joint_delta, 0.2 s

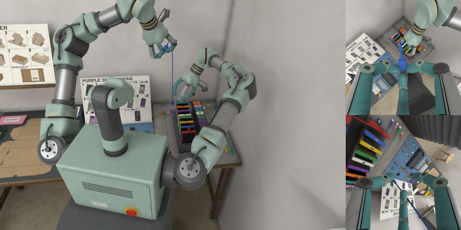R joints 114 27 -113 71 -67 99 69, 535 -105 336, -25 43 -87, -38 78 50, 44, tips 0 -30 146, 26 15 146, -25 15 147. L joints 133 10 -75 80 -115 120 -48, 457 -46 604, 45 -21 -87, 3 -97 25, 12, tips 0 16 133, 13 -9 133, -8 -5 130. Torso joints 422. Base. Camera -360 -235 1002, 74 13 -66, 19 -98 2

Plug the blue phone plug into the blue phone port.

R500500500500500500500501t500501501i500500501m500500500 L500500500500500500500488t500496498i496506497m500500500
